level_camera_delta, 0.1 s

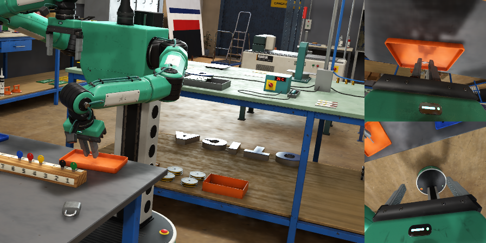R -393 208 1679, 0 100 0, -91 0 41, 110. L -232 459 1386, 15 88 46, -95 0 31, 19. Camera 499, 2 24 97, 100 -9 0

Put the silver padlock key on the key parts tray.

R500500500500500500500 L501515501501500499482
